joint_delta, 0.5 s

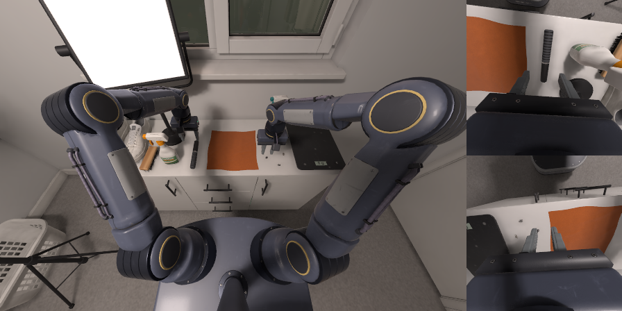R joints -13 29 -2 104 -24 54 27, 448 -153 168, 0 0 -100, 0 100 0, 28. L joints -3 40 0 84 -24 60 17, 538 210 154, 0 0 -100, -2 100 0, 60. Torso joints 536. Base. Head 0 56. Camera 44 0 737, 56 0 -83, 0 -100 0

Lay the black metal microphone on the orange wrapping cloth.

R502504501502498494502500 L504502504502496497503500 T461 B500500500 E501499
